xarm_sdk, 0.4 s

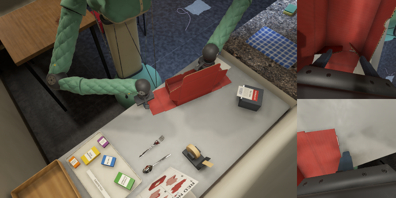R 636 -237 16, 0 1 -100, -9 -100 -1, 0. L 693 165 84, -1 1 -100, -99 16 1, 87. Base. Camera 1206 -504 1151, -45 23 -86, 54 84 -5
right.set_servo_cartesian([636.3, -237.3, 15.5, -179.7, 0.0, -5.4])
right.set_gripper_position(0)
left.set_servo_cartesian([693.3, 165.0, 84.3, 179.2, 0.5, -99.2])
left.set_gripper_position(671)
base.move(0.0, 0.0, 0.0)

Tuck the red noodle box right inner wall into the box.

right.set_servo_cartesian([638.0, -226.3, 11.9, -179.8, 0.0, -5.4])
left.set_servo_cartesian([692.5, 159.0, 70.4, 178.2, 0.1, -99.3])
left.set_gripper_position(682)
